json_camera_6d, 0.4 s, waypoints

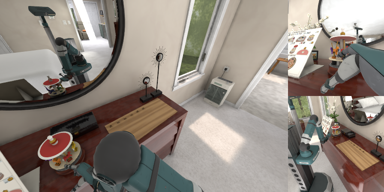R -352 389 505, -87 46 18, -43 -88 19, 69, tips 15 -11 124, 15 104 124, 7 44 74. Base. Camera 675, 0 -80 -60
{"arm": {"position": [-0.352, 0.389, 0.505], "rotation": [-0.251, -0.089, -0.964, -0.428, -0.883, 0.193], "gripper": 0.069, "thumb": [0.015, -0.011, 0.124], "index": [0.015, 0.104, 0.124], "middle": [0.007, 0.044, 0.074]}, "base": [0.000, 0.000, 0.000]}

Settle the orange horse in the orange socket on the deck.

{"arm": {"position": [-0.360, 0.387, 0.516], "rotation": [-0.251, -0.094, -0.963, -0.428, -0.882, 0.198], "gripper": 0.068, "thumb": [0.015, -0.010, 0.123], "index": [0.015, 0.104, 0.124], "middle": [0.007, 0.043, 0.074]}, "base": [0.000, 0.000, 0.000]}
